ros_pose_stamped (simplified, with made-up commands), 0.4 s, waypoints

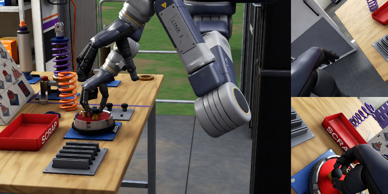R 462 -92 89, 1 -1 -100, 94 35 0, 17, tips 15 31 123, 24 63 125, 6 62 124, -10 40 63, -21 39 57. L 305 369 328, 0 0 -100, -100 0 0, 96, tips 15 12 123, 21 -106 124, 4 -106 125, -13 -107 122, -28 -104 102. Base. Camera 61 1433 603, 14 -95 -29, -99 -15 -1
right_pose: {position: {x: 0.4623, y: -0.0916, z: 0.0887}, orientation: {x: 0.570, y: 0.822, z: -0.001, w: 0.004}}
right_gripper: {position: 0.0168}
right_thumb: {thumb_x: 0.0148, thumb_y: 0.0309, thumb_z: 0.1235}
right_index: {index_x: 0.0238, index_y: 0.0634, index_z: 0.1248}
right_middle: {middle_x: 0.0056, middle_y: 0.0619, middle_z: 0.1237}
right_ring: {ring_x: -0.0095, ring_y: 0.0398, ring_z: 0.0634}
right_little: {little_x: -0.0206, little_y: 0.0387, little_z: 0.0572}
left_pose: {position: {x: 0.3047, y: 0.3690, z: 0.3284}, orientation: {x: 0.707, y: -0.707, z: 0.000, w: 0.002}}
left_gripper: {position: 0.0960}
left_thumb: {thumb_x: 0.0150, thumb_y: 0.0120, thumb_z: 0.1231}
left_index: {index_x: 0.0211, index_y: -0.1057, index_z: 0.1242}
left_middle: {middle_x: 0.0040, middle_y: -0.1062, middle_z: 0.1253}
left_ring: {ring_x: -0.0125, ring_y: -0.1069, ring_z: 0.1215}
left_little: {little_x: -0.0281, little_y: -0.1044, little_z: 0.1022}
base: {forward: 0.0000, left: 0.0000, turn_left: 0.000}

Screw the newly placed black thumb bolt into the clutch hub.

right_pose: {position: {x: 0.4634, y: -0.0901, z: 0.0894}, orientation: {x: 0.766, y: 0.643, z: -0.003, w: 0.003}}
right_gripper: {position: 0.0018}
right_thumb: {thumb_x: 0.0169, thumb_y: 0.0498, thumb_z: 0.1175}
right_index: {index_x: 0.0226, index_y: 0.0525, index_z: 0.1219}
right_middle: {middle_x: 0.0054, middle_y: 0.0551, middle_z: 0.1216}
right_ring: {ring_x: -0.0095, ring_y: 0.0399, ring_z: 0.0585}
right_little: {little_x: -0.0205, little_y: 0.0395, little_z: 0.0535}
left_pose: {position: {x: 0.3047, y: 0.3691, z: 0.3282}, orientation: {x: 0.707, y: -0.707, z: 0.000, w: 0.001}}
base: {forward: 0.0001, left: 0.0000, turn_left: 0.000}
